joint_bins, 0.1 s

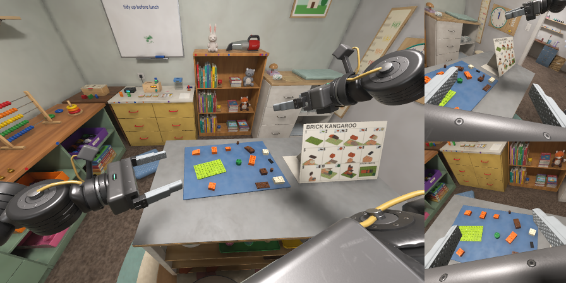R joints 32 115 5 143 -55 -3 -38, 424 -426 1219, 84 6 -54, 11 -99 7, 110. L joints 61 35 -51 142 -39 -16 -82, 383 -21 1132, 14 -98 -13, -99 -15 8, 110. Torso joints 697. Base. Camera 133 -33 1408, 71 -30 -64, -39 -92 0

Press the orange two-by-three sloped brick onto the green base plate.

129 128 128 128 128 128 128 255 128 128 128 128 128 128 128 255 128 132 128 128
